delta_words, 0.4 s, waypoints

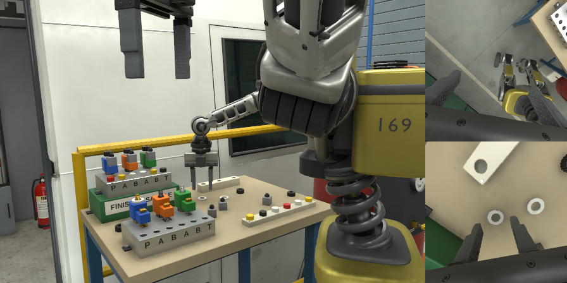R -44 342 1098, 0 100 0, 100 0 -2, 45. L -66 -21 442, 0 100 0, 37 0 93, 110. Base. Camera 391, 0 17 99, 100 2 0

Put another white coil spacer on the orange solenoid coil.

R left 1 down 35 near 2
